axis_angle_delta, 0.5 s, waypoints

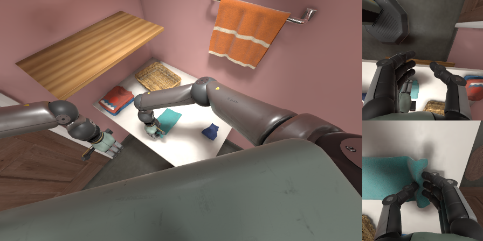R 480 66 33, 4 -4 -100, -70 71 -5, 8, tips 0 -18 145, 23 7 147, 0 8 148, -23 4 147. L 383 270 166, 1 0 -100, 73 68 0, 30, tips 0 24 145, 23 -23 146, 0 -23 147, -23 -23 147. Base. Camera 120 -12 797, 47 -12 -88, -24 -97 0

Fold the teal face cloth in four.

right position: 0.2 -0.3 1.9; rotation: 0.26 0.01 -0.97 0.1; gripper: 0.0; thumb: 0.0 0.9 -0.3; index: 0.0 -0.7 -0.2; middle: 0.0 -1.0 -0.4; ring: 0.0 -0.8 -0.3
left position: -0.1 0.0 0.0; rotation: 0.02 -1.00 0.04 0.1; gripper: 3.0; thumb: 0.0 0.0 0.0; index: 0.0 0.1 0.0; middle: 0.0 0.0 0.0; ring: 0.0 0.0 0.0
base: 0.0 0.0 0.0
